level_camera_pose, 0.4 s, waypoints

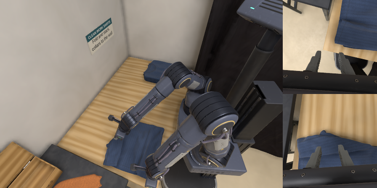R -184 831 433, -45 88 11, 24 0 97, 40. L 9 831 191, -8 100 3, 24 -1 97, 42. Base. Camera 980, -3 74 67, 100 5 0
R454708358455588511524500597040 L502708298492600503524499597042 B500500500

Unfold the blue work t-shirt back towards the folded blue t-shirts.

R449710351455588512523498597039 L500712302493600506527496596032
